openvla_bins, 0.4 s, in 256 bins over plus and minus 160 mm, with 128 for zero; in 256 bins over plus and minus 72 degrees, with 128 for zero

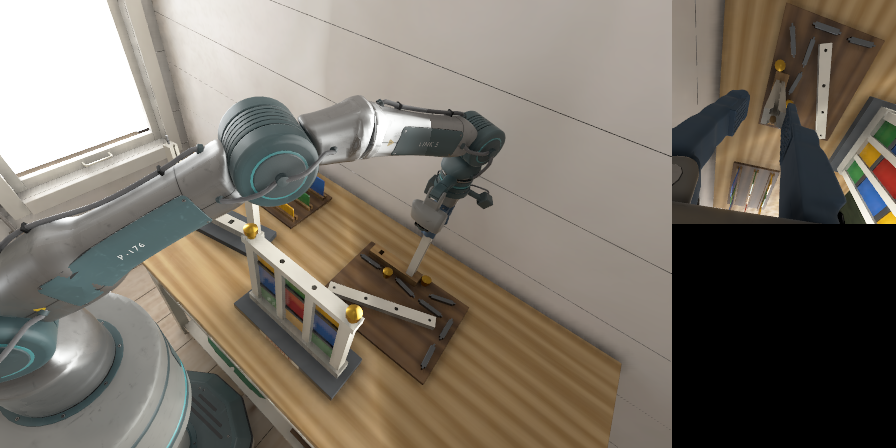R 221 15 755, -10 67 73, -64 52 -57, 43. Base. Camera 1500, 11 -67 -73

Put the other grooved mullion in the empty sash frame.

126 142 144 128 128 128 122 128 128 128
